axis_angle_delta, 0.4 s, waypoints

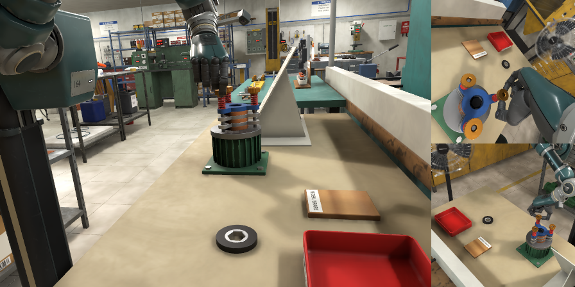R 454 -92 171, 0 0 -100, 22 -98 0, 12, tips 16 27 107, 18 64 108, 6 44 65, -10 42 58, -22 41 53. Base. Camera 484 -772 264, -6 96 -28, 100 5 -7

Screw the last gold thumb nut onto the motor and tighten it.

position: 0.4 -0.1 -0.1; rotation: 0.02 0.01 1.00 11.0; gripper: 1.5; thumb: 0.0 -0.3 -0.1; index: 0.0 0.2 -0.1; middle: 0.0 0.0 0.2; ring: 0.0 0.0 0.1; little: 0.0 0.0 0.1
